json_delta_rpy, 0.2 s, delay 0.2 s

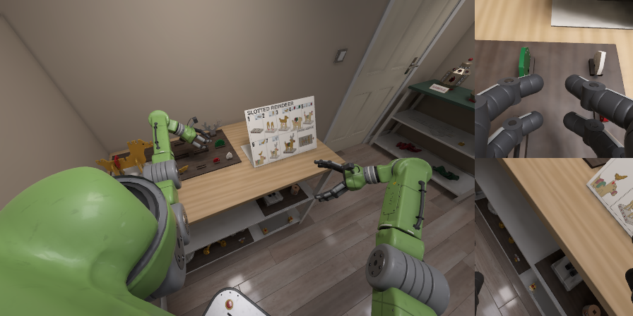R 624 -12 140, -9 78 -62, 89 34 29, 126, tips 18 -74 147, 18 74 147, -18 74 147, -18 -74 147. L 594 550 111, 61 -41 -68, -56 -83 0, 17, tips 19 16 146, 18 -17 147, -18 -17 146, -18 17 146. Base. Head 33 45. Camera 104 46 678, 59 38 -71, 54 -84 0

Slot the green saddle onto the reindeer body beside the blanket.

{"right": {"position": {"x": -0.3, "y": -0.3, "z": 0.2}}, "left": {"position": {"x": 0.1, "y": -0.4, "z": -0.3}}}
